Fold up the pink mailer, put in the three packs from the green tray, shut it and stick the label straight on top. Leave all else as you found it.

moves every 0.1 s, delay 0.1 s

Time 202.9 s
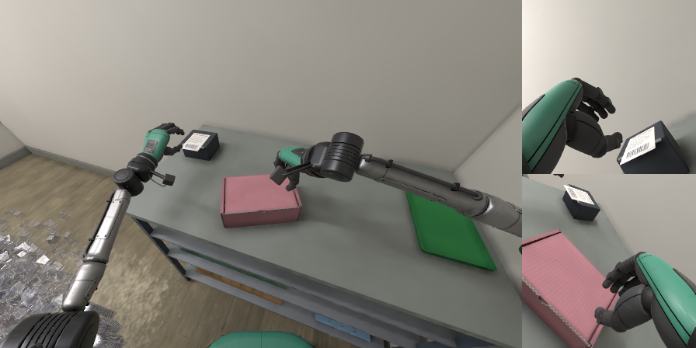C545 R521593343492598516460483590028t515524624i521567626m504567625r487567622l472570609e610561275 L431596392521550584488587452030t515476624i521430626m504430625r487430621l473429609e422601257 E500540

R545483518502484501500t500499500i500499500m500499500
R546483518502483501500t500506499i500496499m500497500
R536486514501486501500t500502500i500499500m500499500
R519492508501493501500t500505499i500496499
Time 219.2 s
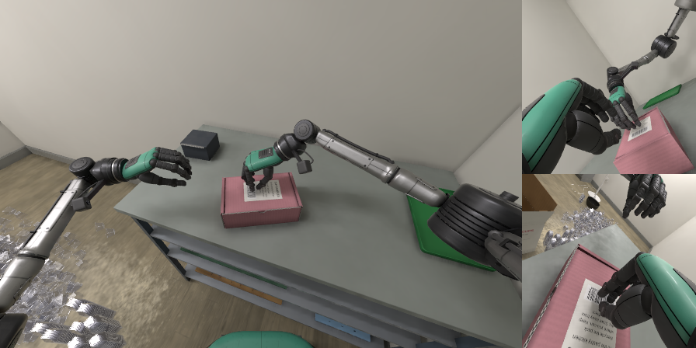C545 R493608348483598499402483499002t513533623i522551626m504550625r487551622l473553609e583567292 L451591339581559508442581494018t515470624i521437625m504437625r488436621l473434609e402590255 E500540

R500513500t501504501
R501512500t501505501
R501510499t501505500
Rt500505500
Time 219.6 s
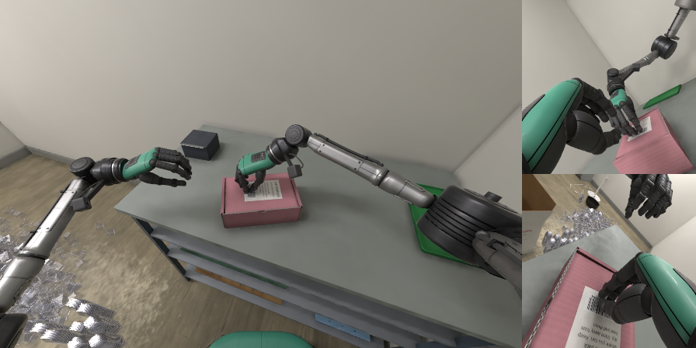C545 R492611349482598500402482500000t515538624i521550626m504550625r487551622l473553609e582568292 L451591339580559509441581495018t515470624i521437625m504437625r488436621l473434609e401590256 E500540

Rt502511496i499494497m500497498
Rt504525489i499486494m500493497
Rt506536479i498479489m501490494
Ri497478489m501490495
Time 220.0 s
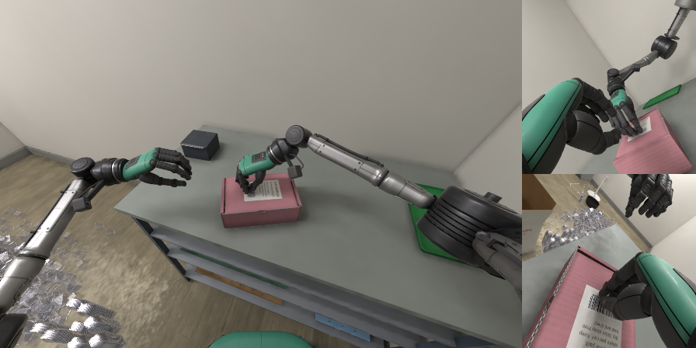C545 R493611348483599500401483500000t515545623i523551626m504549624r487551622l473553609e582569292 L451591339581559509442581494018t515470624i521437625m504437625r488436621l473434609e402590256 E500540

Ri496479489
R500506500m500492496 L499500501
Ri497479489
hold
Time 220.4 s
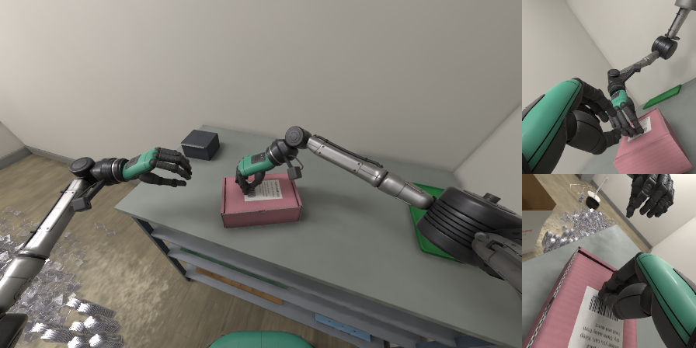C545 R492611348482598500402482500000t514548621i521550625m504547623r487551622l473553609e582569292 L451591339581559509442581494018t515470624i521437625m504437625r488436621l473434609e402590256 E500540

hold
R506488501500501499500t506525485i498482491m501495497r500501500l499501500e508491501 Lt500506500i500494500m500494500r500495500l500494500
R515472501500503500500t503508496i499495497m500505500r500507500l499507500 Lt500508500i500491500m500491500r500492500l500491500
R531466501500508501500t501486502i501511500m500512501r500514501l499513500
R547477499500511501500t500477503i501515501m499515502r500512500l501510500
